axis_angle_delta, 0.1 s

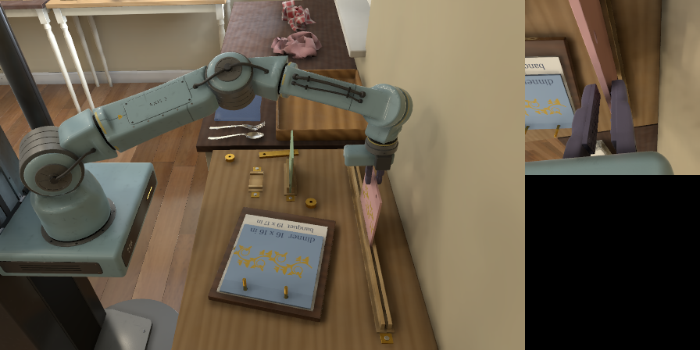R 753 88 169, 3 0 -100, 100 1 3, 13. Base. Camera 544 -650 819, -6 75 -65, 100 4 -4

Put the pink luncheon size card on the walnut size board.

position: -0.5 0.0 -0.1; rotation: -0.05 1.00 0.08 1.2; gripper: 0.0
base: 0.0 0.0 0.0
